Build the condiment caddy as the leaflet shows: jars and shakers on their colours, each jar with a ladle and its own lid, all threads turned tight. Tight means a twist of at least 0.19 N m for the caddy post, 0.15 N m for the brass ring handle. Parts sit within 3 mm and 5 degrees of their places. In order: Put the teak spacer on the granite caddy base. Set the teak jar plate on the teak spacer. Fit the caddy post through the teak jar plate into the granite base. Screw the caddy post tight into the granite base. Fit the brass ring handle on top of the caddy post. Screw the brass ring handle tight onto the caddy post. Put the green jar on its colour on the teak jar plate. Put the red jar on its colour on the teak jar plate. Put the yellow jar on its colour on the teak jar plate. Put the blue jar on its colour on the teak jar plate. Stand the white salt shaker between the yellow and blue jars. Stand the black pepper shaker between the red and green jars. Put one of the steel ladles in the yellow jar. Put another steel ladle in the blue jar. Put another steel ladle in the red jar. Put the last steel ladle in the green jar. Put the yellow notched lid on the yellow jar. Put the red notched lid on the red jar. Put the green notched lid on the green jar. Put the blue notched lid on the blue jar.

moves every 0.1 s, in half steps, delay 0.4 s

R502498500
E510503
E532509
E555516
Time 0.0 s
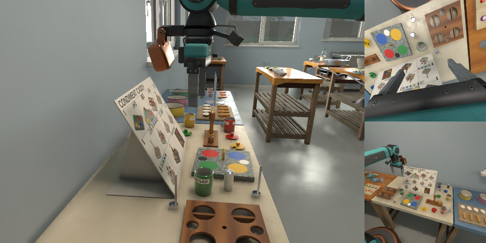C518 R510534401500600500480500402110

E565519
E552515
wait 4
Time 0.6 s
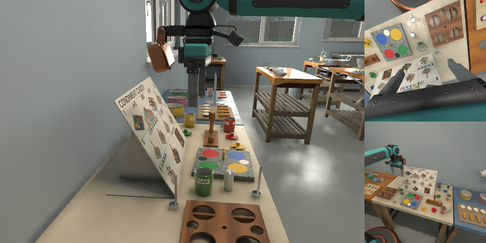C518 R510534401500600500480500402110

hold
hold
R505480503500500502460
R508462509500500502460
R522442526501498506460
R534434548502496510460
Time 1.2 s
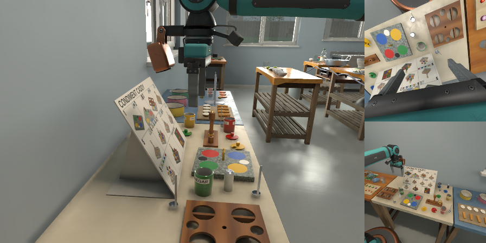C518 R510534401500600500480500402110

R554434575504496518475
R565440595504494522500
R576450610505494526500
R580462616505492528500
R581470618505494528500
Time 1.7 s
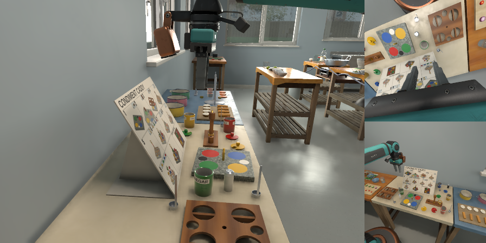C518 R513525406496600501481500402034

R583476618506494527500
R582482621506494527500
R583486620506492527500
R579488613505492526500
R572492603505494524500
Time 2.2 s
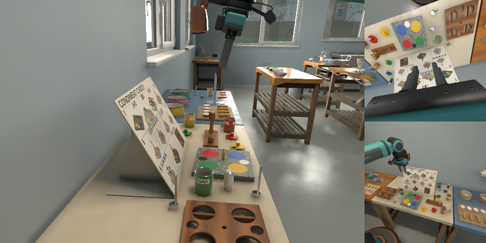C518 R529516430477597502486499401035

R561494588504496520500
R551496572503496516500
R538498551503498512500
R525498534
R515498517
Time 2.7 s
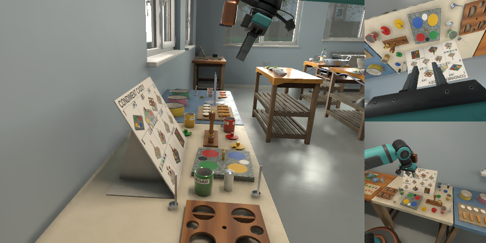C518 R545513454458591503491499400035

hold
R504498500500500500500
R502498498
hold
hold
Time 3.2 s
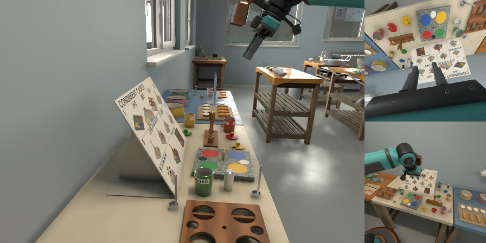C518 R551513463452588503493500400035

hold
hold
R504496496
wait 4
R498514498500494500500
R496532496500488498500
R490560499500480494500
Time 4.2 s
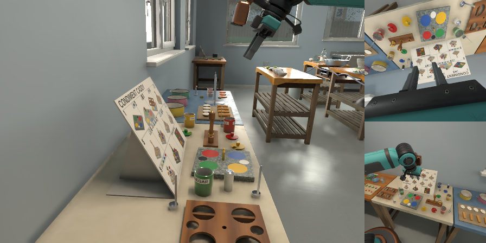C518 R552513463452588503493500400035

R484582501501474488500
R478604510502462480500
R474620519505454472500
R469628536507444464500
R462630549512438459500
R458628562516436461500
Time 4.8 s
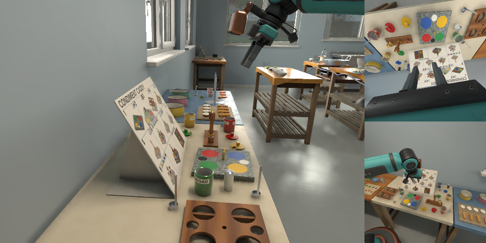C518 R550521463455589499502500400035

R455624569517436464500
R457622570517440473500
R456620567515442479500
R460614560512450487500
R463606550511456491500
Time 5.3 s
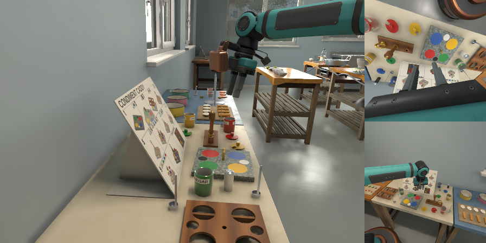C518 R543548471481598492542501409035

R470590538507466496500
R476574527504474499500
R485554517503482500500
R492538509
R497520502
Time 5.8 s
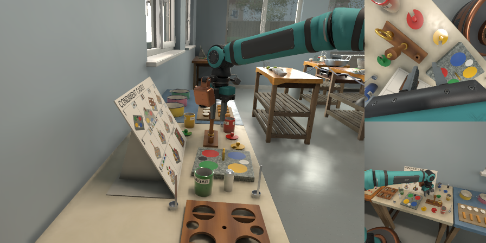C518 R533575486499600498575499434035

R499506498500498500500
hold
hold
hold
R502508499
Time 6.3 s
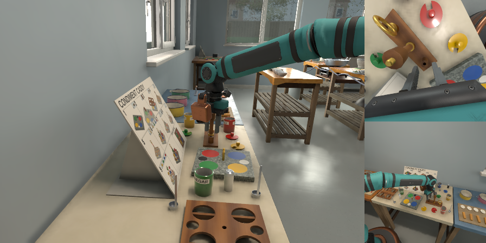C518 R530587490500600500583500444035

R500520500
R500534500
R499538498
R501534497
R501524497
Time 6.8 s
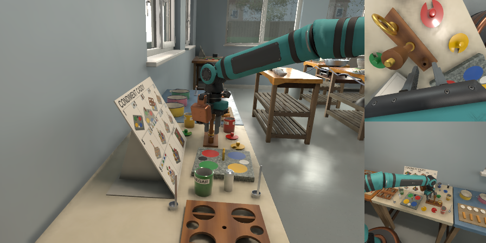C518 R530588490500600500583500445035

hold
hold
hold
R502498499500500500466
hold
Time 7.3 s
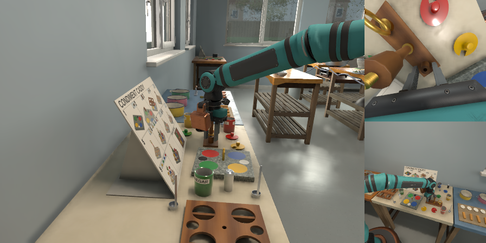C518 R529595490500600500583500445035

hold
hold
hold
hold
R502484496
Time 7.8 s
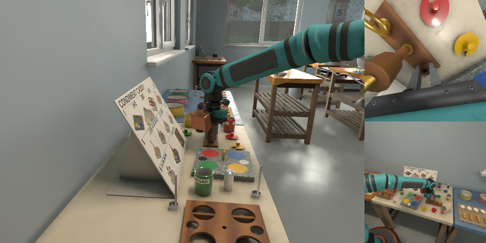C518 R529596490500600500583500445020

R503470493
R507462481
R511462462
R517456436
R522448411
R522440387
R513440371500502500500
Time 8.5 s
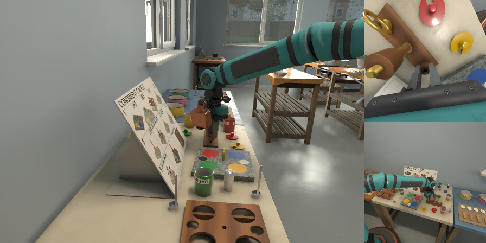C518 R530592488500600500583500445020

R510452366
R511466368
R513480383
R512488403
R511496430
